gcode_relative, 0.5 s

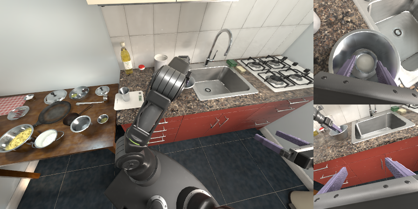R 481 -274 164, 57 61 -55, 70 -71 -6, 110. L 700 256 82, 48 5 -88, 9 -100 0, 57. Camera 34 43 633, 50 36 -79, 58 -82 0

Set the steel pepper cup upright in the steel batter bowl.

T2 G91 G1 X8.1 Y0.8 Z-47.3 A0.1 B0.2 C-0.5 S47.0
